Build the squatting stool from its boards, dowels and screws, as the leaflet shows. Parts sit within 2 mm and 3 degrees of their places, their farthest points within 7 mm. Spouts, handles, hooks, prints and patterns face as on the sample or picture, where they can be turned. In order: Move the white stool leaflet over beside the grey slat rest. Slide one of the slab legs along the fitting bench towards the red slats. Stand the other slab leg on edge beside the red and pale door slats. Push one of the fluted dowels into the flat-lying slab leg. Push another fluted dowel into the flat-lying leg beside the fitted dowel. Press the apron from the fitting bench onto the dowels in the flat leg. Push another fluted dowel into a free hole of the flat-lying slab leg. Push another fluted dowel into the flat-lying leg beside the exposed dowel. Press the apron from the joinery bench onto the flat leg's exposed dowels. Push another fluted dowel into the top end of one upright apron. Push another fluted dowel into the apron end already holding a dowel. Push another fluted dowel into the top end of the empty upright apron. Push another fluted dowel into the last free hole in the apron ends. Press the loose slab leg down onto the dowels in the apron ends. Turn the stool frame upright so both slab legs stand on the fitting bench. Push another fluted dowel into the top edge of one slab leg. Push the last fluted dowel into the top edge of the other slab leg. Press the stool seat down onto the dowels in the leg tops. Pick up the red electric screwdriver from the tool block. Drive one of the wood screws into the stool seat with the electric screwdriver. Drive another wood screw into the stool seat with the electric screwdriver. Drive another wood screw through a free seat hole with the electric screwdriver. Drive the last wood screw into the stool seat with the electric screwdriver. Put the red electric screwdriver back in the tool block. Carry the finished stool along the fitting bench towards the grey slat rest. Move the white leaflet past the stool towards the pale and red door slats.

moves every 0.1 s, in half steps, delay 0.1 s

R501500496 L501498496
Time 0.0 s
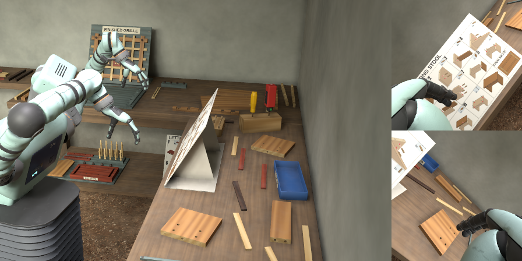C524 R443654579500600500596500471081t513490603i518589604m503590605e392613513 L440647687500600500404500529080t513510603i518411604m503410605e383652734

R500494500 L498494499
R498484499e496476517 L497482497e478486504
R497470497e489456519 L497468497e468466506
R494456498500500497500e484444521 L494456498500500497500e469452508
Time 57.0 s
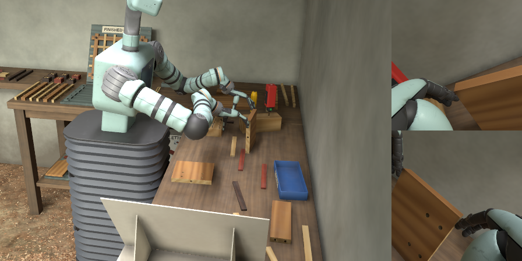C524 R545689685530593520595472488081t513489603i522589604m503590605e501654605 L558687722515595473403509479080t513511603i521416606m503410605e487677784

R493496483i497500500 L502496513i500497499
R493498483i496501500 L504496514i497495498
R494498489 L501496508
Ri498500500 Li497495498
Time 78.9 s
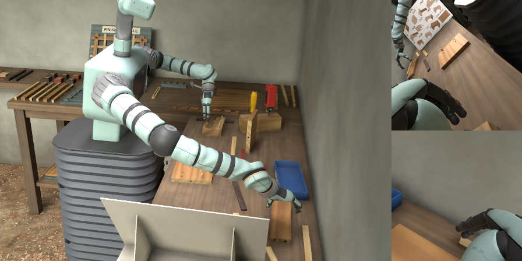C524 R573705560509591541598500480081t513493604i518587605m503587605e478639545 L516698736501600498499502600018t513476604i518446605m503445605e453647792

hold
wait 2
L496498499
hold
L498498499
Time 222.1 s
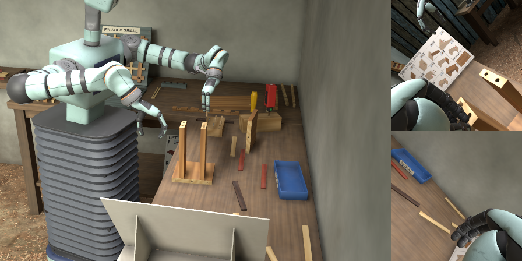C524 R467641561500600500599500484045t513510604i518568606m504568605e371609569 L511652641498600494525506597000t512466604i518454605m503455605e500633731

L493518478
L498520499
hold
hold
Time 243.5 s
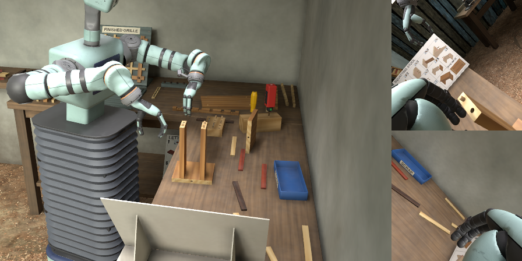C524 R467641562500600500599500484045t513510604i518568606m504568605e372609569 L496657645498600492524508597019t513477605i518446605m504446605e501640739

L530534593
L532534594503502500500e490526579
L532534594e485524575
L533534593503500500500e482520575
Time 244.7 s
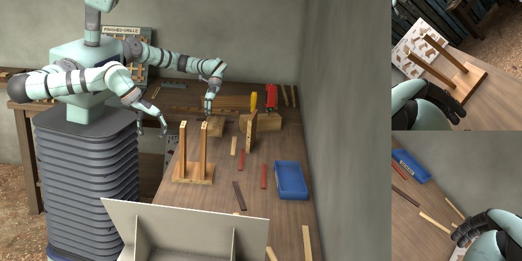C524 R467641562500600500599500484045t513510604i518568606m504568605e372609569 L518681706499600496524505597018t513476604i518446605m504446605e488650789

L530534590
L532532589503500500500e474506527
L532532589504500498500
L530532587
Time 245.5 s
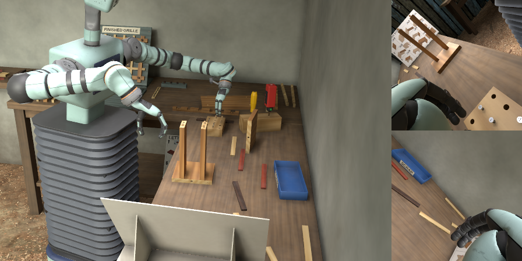C524 R467641562500600500599500484045t513510604i518568606m504568605e372609569 L532697744499600497524503597018t513476604i518446605m504446605e478651802

L502502513
L499498504
hold
hold
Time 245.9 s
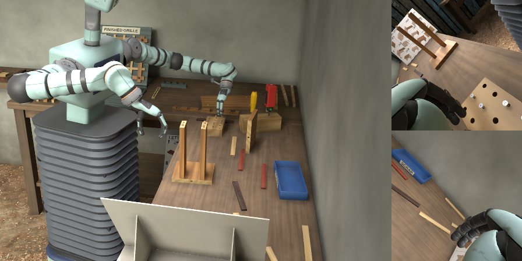C524 R467641562500600500599500484045t513510604i518568606m504568605e372609569 L534698748499600497524503597018t513476604i518446605m504446605e477651802

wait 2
L497496497
hold
L498498499
L498498499
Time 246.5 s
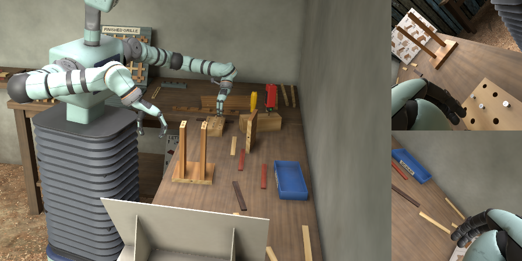C524 R467641562500600500599500484045t513510604i518568606m504568605e372609569 L533698747499600498524502597018t513476604i518446605m504446605e477651802

hold
hold
L499502502
L499512502501500498500
L500526500
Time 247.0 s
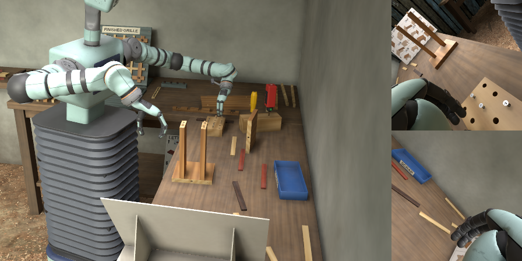C524 R467641562500600500599500484045t513510604i518568606m504568605e372609569 L534699747499600498524502597018t513476604i518446605m504446605e477651802

L503538500
L502536501
L499524502
L499512502
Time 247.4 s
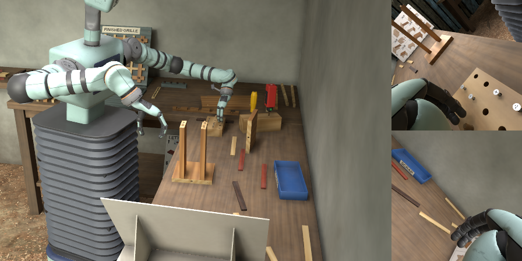C524 R467641562500600500599500484045t513510604i518568606m504568605e372609569 L534707747499600498525502597018t513476604i518446605m504446605e477655800

hold
hold
Lt500497500i500503500m500504500
Lt500496500i500504500m500505500
Lt500496500i500504500m500506500
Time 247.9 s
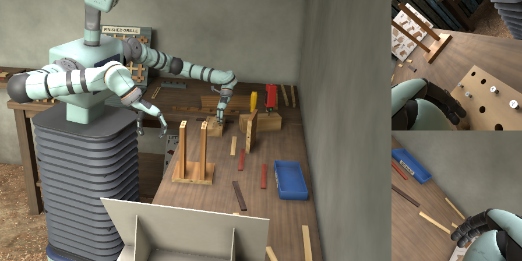C524 R467641562500600500599500484045t513510604i518568606m504568605e372609569 L534708747500600498524502597017t513476604i518446605m504446606e477656799

Lt500496500i500505500m500506500
Lt500496500i500505500m500506500
Lt500496500i500505500m500506500
Lt500496500i500505500m500505499
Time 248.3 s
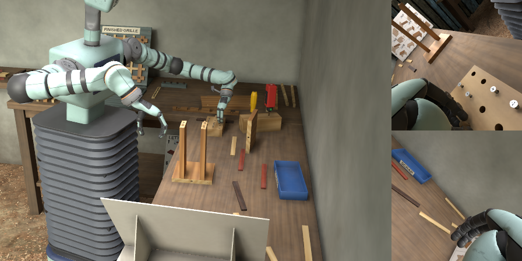C524 R467641562500600500599500484045t513510604i518568606m504568605e372609569 L534708747500600498524502597006t513471604i518452605m504454606e477656799

Lt499498500i500505500m500501499
Lt500496499i500503499m500501499
Lt500494498i500503498m500501499
Lt501492498i500504498m500504499
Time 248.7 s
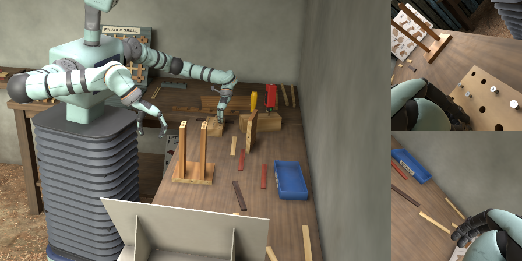C524 R467641562500600500599500484045t513510604i518568606m504568605e372609569 L534708747500600498524502597001t513469605i518455606m503456605e477656799

Lt500494498
hold
hold
Lt500495499
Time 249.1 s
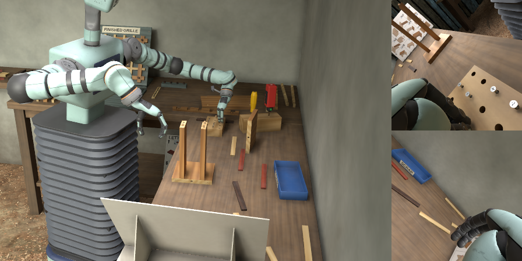C524 R467641562500600500599500484045t513510604i518568606m504568605e372609569 L534708747500600498524502597000t513468604i518460605m503456606e477656799

hold
L497494500
L497486500
L500480500
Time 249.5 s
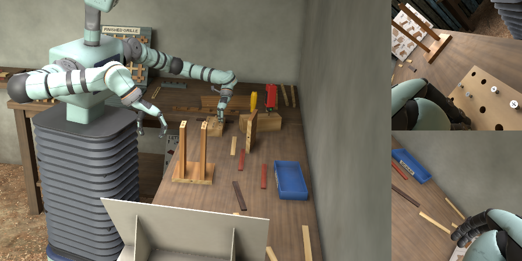C524 R467641562500600500599500484045t513510604i518568606m504568605e372609569 L534708747500600498524502597000t513468605i518461605m503456606e477656799

L500474500
L498464499t501494498i500499499
L497448497t501493498i500501499m501506498
L489440482
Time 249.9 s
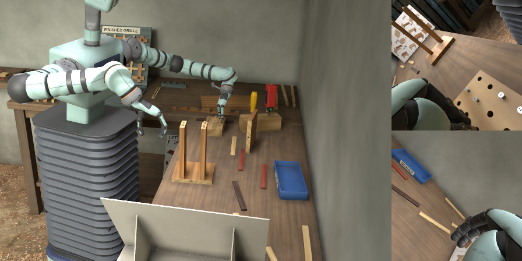C524 R467641562500600500599500484045t513510604i518568606m504568605e372609569 L534702747500600498524502597000t513468605i518461604m503456606e478653800

L477442451t501493498
L469448423t501492498
L464454410499500502500
L461458408
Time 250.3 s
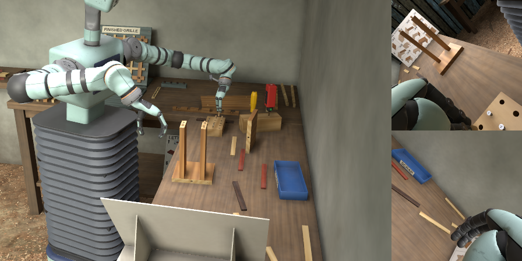C524 R467641562500600500599500484045t513510604i518568606m504568605e372609569 L530690737500600499524501597000t512468605i518461604m504457607e479648801

L461458408496500502500
L463458409
L463460409
L463460409
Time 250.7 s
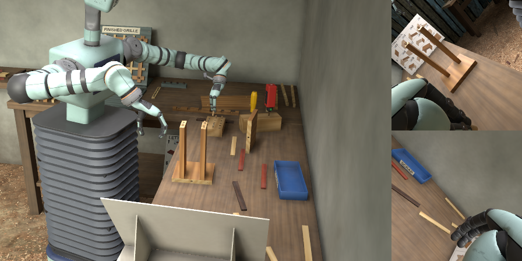C524 R467641562500600500599500484045t513510604i518568606m504568605e372609569 L522682716499600498524502597000t512468605i518461604m504457607e485648795

L460458409497500500500
L460458409
L463458409496500502500
L463458409
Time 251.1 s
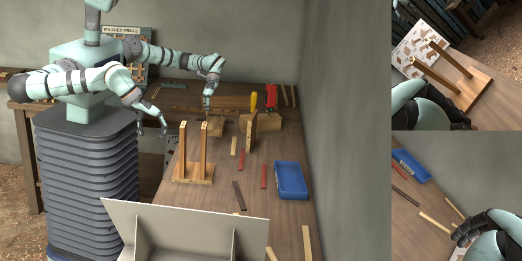C524 R467641562500600500599500484045t513510604i518568606m504568605e372609569 L514673696499600497524503597000t512468605i518461604m504457607e493646783

L461460411497500500500e527496423
L463460412e523494419
L463458412497500500500
L461458411
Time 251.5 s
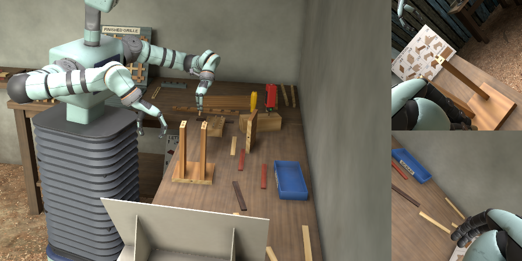C524 R467641562500600500599500484045t513510604i518568606m504568605e372609569 L506665675498600496524504597000t512468605i518461604m504457607e499644766

L461460411497500500500
L463458412
L463458412496498499500
L466466414
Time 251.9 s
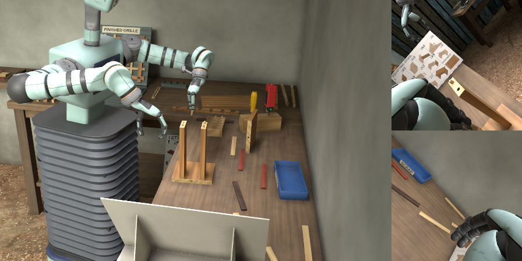C524 R467641562500600500599500484045t513510604i518568606m504568605e372609569 L498656654498600495524505597000t512468605i518461604m504457607e502638747

L469484426497500500500
L476502445
L488516474497500500500
L497520497
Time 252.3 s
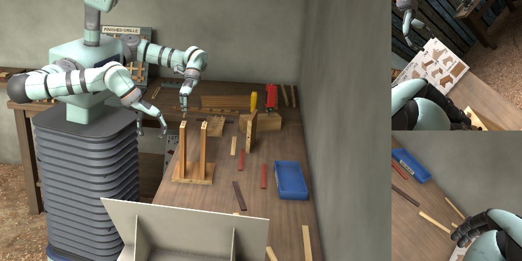C524 R467641561500600500599500484045t513510604i518568606m504568605e372609569 L491653637498600494524506597000t512468605i518461604m504457607e500634731

L500512506
hold
hold
hold
